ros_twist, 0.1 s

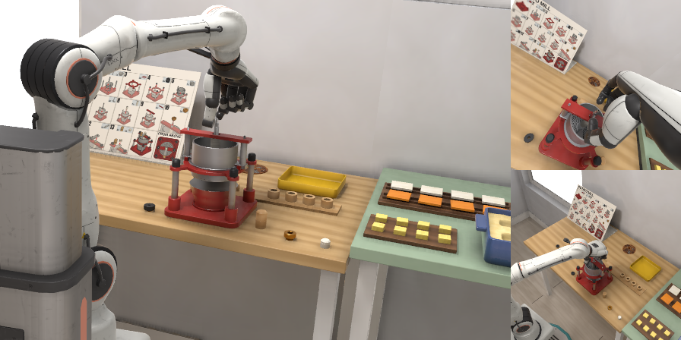R 563 -135 223, 9 11 -99, 99 -12 8, 24, tips 24 35 155, 24 98 156, 9 62 106, -14 57 94, -30 55 85. Base. Camera -944 -441 596, 95 13 -30, 16 -98 8

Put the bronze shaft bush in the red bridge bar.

twist: {linear: {x: 0.000, y: 0.000, z: 0.000}, angular: {x: 0.00, y: 0.00, z: 0.00}}
gripper: {position: 0.033}
thumb: {thumb_x: 0.000, thumb_y: -0.080, thumb_z: 0.085}
index: {index_x: -0.015, index_y: 0.105, index_z: 0.091}
middle: {middle_x: 0.000, middle_y: 0.000, middle_z: 0.000}
ring: {ring_x: 0.000, ring_y: 0.000, ring_z: 0.000}
little: {little_x: 0.000, little_y: 0.000, little_z: 0.000}
cmd_vel: {linear: {x: 0.000, y: 0.000}, angular: {z: 0.00}}
